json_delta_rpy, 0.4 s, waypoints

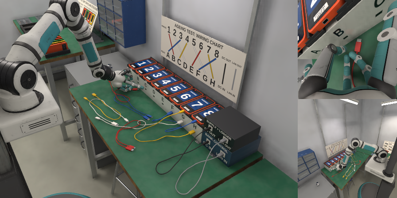R 654 298 22, 77 1 -64, -64 0 -77, 12, tips 0 -15 147, 113 -37 129, 8 10 145, -9 11 146, -112 -36 129. Base. Camera 38 -933 861, 42 71 -57, 85 -52 -1

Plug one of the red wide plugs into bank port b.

{"arm": {"position": {"x": -5.9, "y": -12.7, "z": 2.6}, "rotation": {"roll": -0.4, "pitch": 2.9, "yaw": -0.1}, "grip": 0.13, "thumb": {"thumb_x": 0.0, "thumb_y": -2.2, "thumb_z": 0.0}, "index": {"index_x": -0.5, "index_y": 0.1, "index_z": -0.2}, "middle": {"middle_x": 4.3, "middle_y": 6.6, "middle_z": 2.3}, "ring": {"ring_x": 0.5, "ring_y": 4.8, "ring_z": 1.3}, "little": {"little_x": -0.4, "little_y": -0.3, "little_z": -0.2}}}
